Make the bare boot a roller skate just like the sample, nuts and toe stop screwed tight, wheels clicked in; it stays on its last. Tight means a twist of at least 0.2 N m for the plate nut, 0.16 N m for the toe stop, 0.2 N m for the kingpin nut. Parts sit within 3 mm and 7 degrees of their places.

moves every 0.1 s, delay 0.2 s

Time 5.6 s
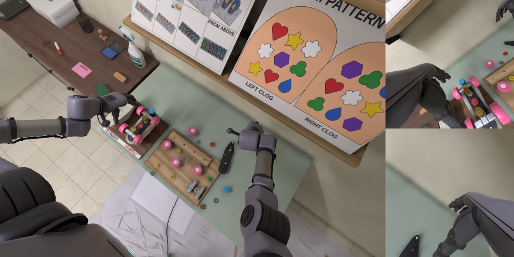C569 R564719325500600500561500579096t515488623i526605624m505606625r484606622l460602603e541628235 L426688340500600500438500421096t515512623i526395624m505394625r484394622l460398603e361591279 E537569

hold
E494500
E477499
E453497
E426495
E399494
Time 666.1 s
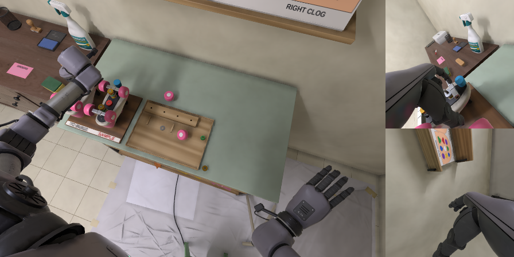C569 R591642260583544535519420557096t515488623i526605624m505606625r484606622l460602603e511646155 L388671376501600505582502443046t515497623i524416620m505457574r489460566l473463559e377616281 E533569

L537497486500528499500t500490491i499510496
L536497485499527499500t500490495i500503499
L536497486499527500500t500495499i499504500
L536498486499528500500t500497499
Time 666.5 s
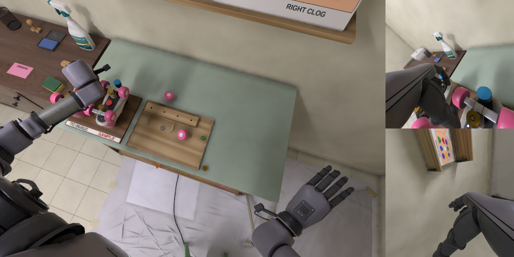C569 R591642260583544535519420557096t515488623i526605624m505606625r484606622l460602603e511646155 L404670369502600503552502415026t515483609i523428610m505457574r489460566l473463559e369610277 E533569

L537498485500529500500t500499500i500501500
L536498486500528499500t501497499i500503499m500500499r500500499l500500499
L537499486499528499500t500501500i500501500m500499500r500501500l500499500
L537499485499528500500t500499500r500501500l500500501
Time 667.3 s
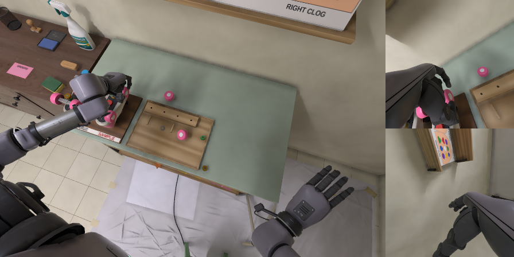C569 R591642260583544535519420557096t515488623i526605624m505606625r484606622l460602603e510646155 L436669355502600500470501405015t516475608i523433609m505456574r489460565l473462559e371616272 E533569

L537500485500528500500i500499500
L536500485500528500500
L535502485500528500500
L534504486500528500500
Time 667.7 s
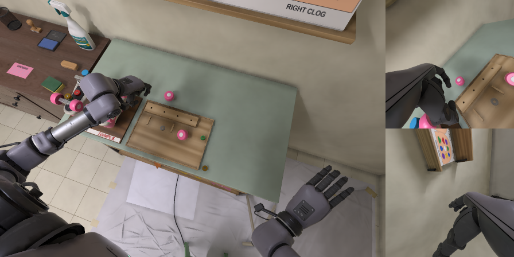C569 R591642260583544535519420557096t515488623i526605624m505606625r484606622l460602603e510646155 L452669348501600500433500425018t516477609i523431609m505457574r489460566l473463560e381627271 E533569

L534509486500528500500
L532513487500528500500
L531517487500528500500
L529520489500527500500
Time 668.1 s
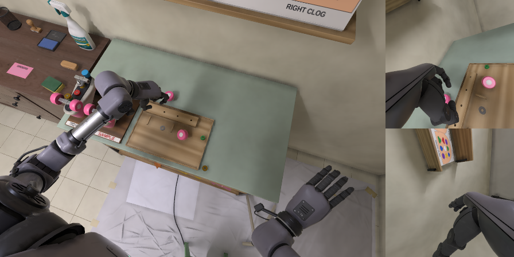C569 R591642260583544535519420557096t515488623i526605624m505606625r484606622l460602603e510646155 L467672341501600500408500460018t516477609i523431610m505457574r489460566l473463560e397638271 E533569

L529523489500527500500
L528523489500527500500
L529524488500528500500
L529524488500528500500
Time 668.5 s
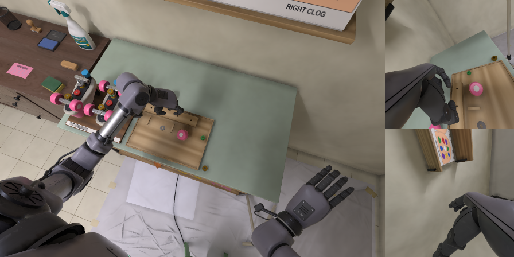C569 R591642260583544535519420557096t515488623i526605624m505606625r484606622l460602603e510646155 L480681336501600499400501500018t516477609i523431610m505457574r489460566l473463560e417646271 E533569

L529524488501528500500
L529523489501528501500
L528523489501528501500
L529523489501528500500
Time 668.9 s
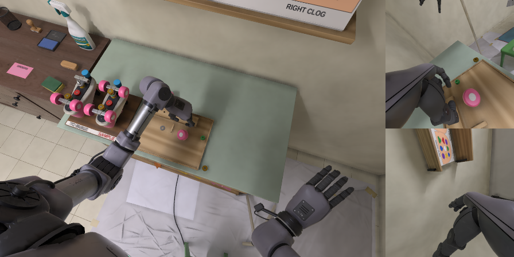C569 R591642260583544535519420557096t515488623i526605624m505606625r484606622l460602603e510646155 L493692330500600500409501542018t516477609i523431610m505457574r489460566l473463560e439647273 E533569

L528524488500527500500
L527522489500525501500
L524519491501523501500
L520515492501519500500
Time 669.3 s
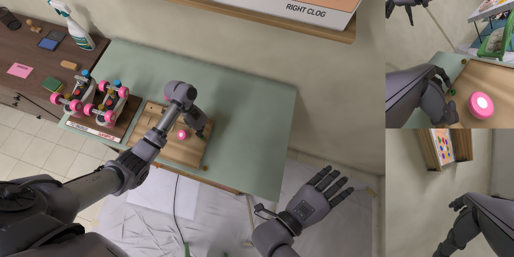C569 R591642260583544535519420557096t515488623i526605624m505606625r484606622l460602603e510646155 L505702325500600500434500575018t516477609i523431610m505457574r489460566l473463560e459642276 E533569

L513511494501513500500
L508507496501509500500
L504503498
hold
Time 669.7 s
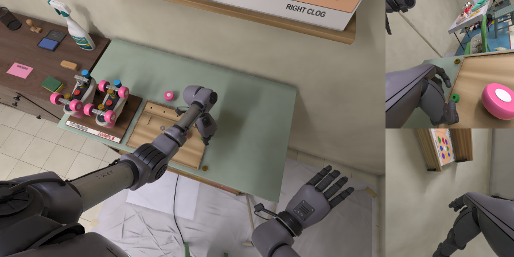C569 R591642260583544535519420557096t515488623i526605624m505606625r484606622l460602603e510646155 L513708322500600501456499590018t516477609i523431610m505457574r489460566l473463560e469637279 E533569

hold
hold
L500505501499500500500t500498500i500502500
L500509501t500499500i500501500
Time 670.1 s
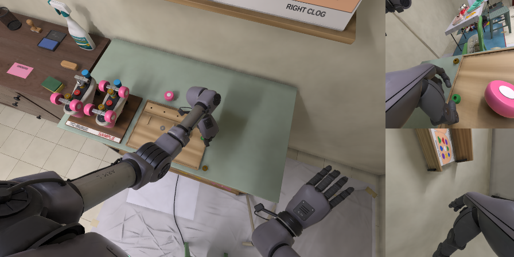C569 R591642260583544535519420557096t515488623i526605624m505606625r484606622l460602603e511646155 L513709321500600501458499591018t516477609i523431610m505457574r489460566l473463560e470637279 E533569

L501511501t500495499i500504499m500500499r500500499l500500499
L501512500t500499500i500501500m500500499r500500499l500500499
L500511500m500499500r500499500
L500509500t500496498i499505498m500500499r500500499l500500499
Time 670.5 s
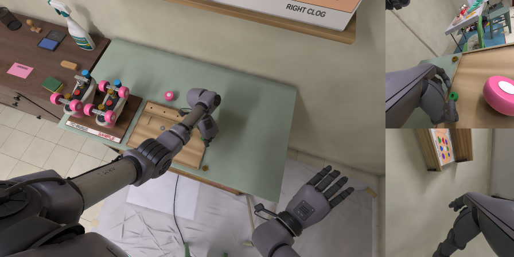C569 R591642260583544535519420557096t515488623i526605624m505606625r484606622l460602603e511646155 L514714321500600500458500591013t516473608i523434609m505457574r489460566l473463559e471635282 E533569

L500504500t500501500i500501500m500500501r500500501l500500501
L500503500500499500500t500500499l500500501
Lt501495499i500504499m500500499r500500499l500500499
Lt501489497i499509497m500500497r500500497l500500497
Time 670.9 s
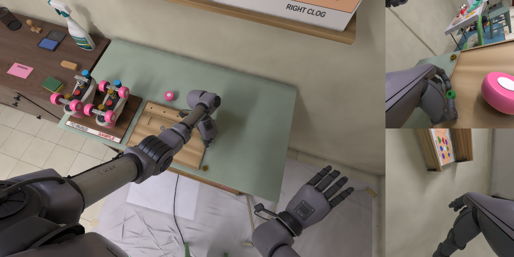C569 R591642260583544535519420557096t515488623i526605624m505606625r484606622l460602603e511646155 L513715321500600499458500591012t516473608i522436608m505457574r489460566l473463559e472634283 E533569

Lt500492498i499508498
L499501500t500499500i500502500m500500497r500500497l500500498
L499501500i500502500m500500497r500500497l500500498
Lt500499500i500503500m500500497l500500498
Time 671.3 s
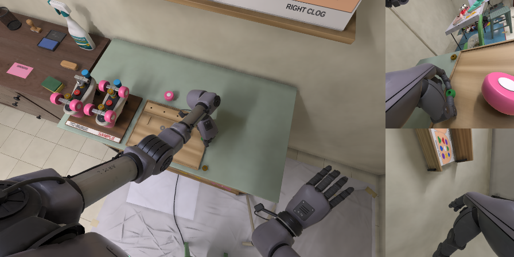C569 R591642260583544535519420557096t515488623i526605624m505606625r484606622l460602603e511646155 L514715321500600499458501591005t516467607i522439608m505456571r489460563l473463556e471634283 E533569

Lt500498500m500500497r500500497l500500498
L500501500t500497500i500504500m500500497l500499498
Li500504499m500500497r500499497l500499498
L499501500t501497499i500505499m500500497l500499498
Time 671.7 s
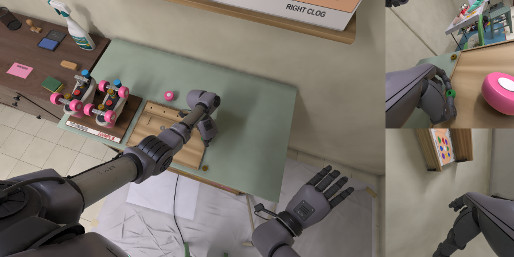C569 R591642260583544535519420557096t515488623i526605624m505606625r484606622l460602603e511646155 L514715321500600499458501591005t516468607i522439608m505456567r489460559l473462554e471634283 E533569

Lt501496499m500500497r500499498l500499498
Lm500499498r500499498
L499500500m500499498l500499499
L499493500500499500500r500499499l500499499
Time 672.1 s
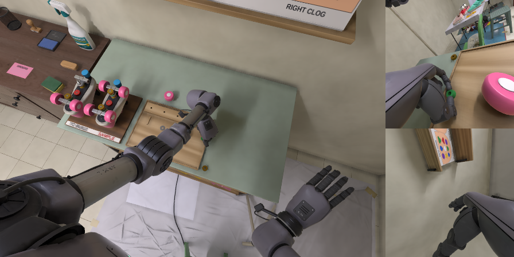C569 R591642260583544535519420557096t515488623i526605624m505606625r484606622l460602603e511646155 L514715321500600500458500591005t516467608i522440609m505456564r488458557l472461552e471634283 E533569

L498485500500497500500i499505498
L494479502500490500500
L488474504500483500500
L483468506500478500500
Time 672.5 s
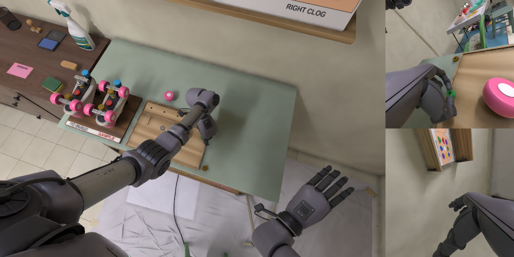C569 R591642260583544535519420557096t515488623i526605624m505606625r484606622l460602603e511646155 L513709322500600500451500587005t516467608i522440609m505455562r488458556l472460551e468638279 E533569

L482465506500474500500
L482463506499472500500
L481462506499472499500
L481462507499472499500
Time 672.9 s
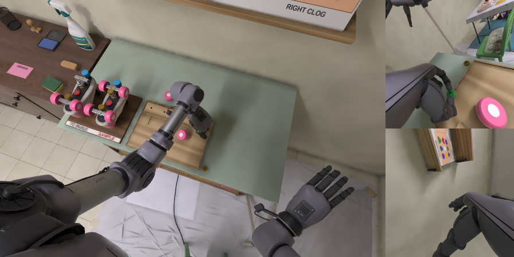C569 R591642260582544535519420557096t515488623i526605624m505606625r484606622l460602603e511646154 L505694325500600500422500563005t516467608i522440609m505455562r488458556l472460551e453646272 E533569

L481464507499472500500
L479467507500472500500
L477471508500471500500
L473476510499472500500
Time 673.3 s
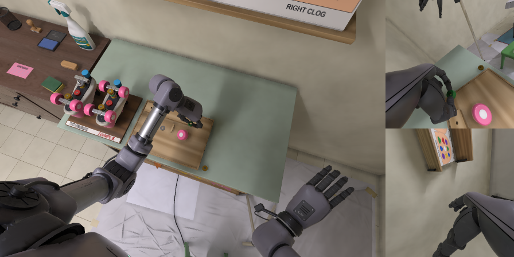C569 R591642260582544535519420557096t515488623i526605624m505606625r484606622l460602603e511646154 L496678328500600501403500525005t516467608i522440609m505455562r488458556l472460551e437649268 E533569

L470480511499472499500
L468486512500472499500
L465492512500472500500
L462496514500471500500
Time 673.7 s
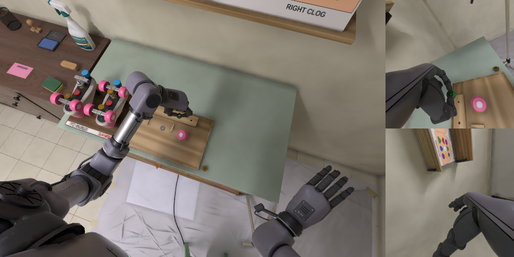C569 R591642260582544535519420557096t515488623i526605624m505606625r484606622l460602603e511646154 L484669333500600500402500482005t516467608i522440609m505455562r488458556l472460551e418647267 E533569

L460498515500471500500
L460500515500472500500
L460500515501472500500
L460500515501472500500
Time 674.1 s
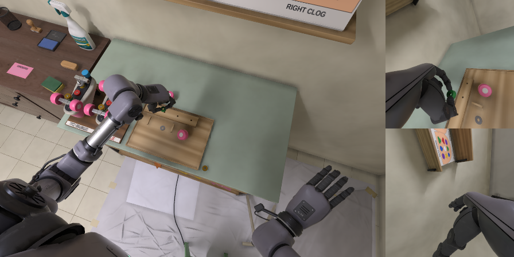C569 R591642260582544535519420557096t515488623i526605624m505606625r484606622l460602603e511646154 L466668340500600500418500442005t516467608i522440609m505455562r488458556l472460551e396639266 E533569

L460500515500472500500
L460500515500471500500
L459500515500471500500
L459501514500471500500
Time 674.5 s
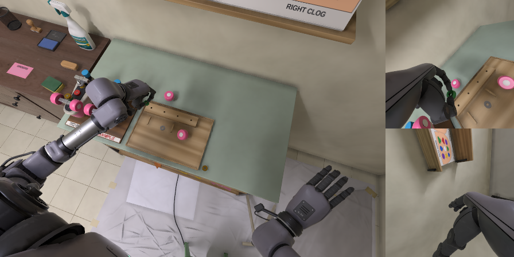C569 R591642260582544535519420557096t515488623i526605624m505606625r484606622l460602603e511646154 L449668347501600500450501413005t516467608i522440609m505455562r488458556l472460551e380628267 E533569

L460501515500472501500
L461501515500472501500
L459501515500471500500
L459501515500472500500
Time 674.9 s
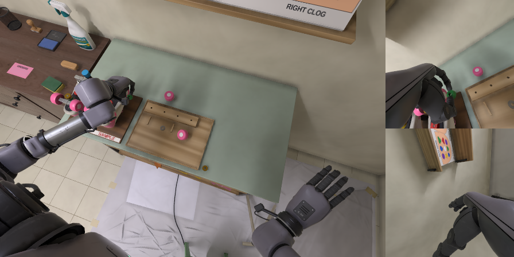C569 R591642260583544535519420557096t515488623i526605624m505606625r484606622l460602603e511646154 L431668354500600500491500400005t516467608i522440609m505455562r488458556l472460551e370616271 E533569

L460501515500472501500
L461502514500472501500t501495499i500505497
L460502514500471500500
L460502515500471500500
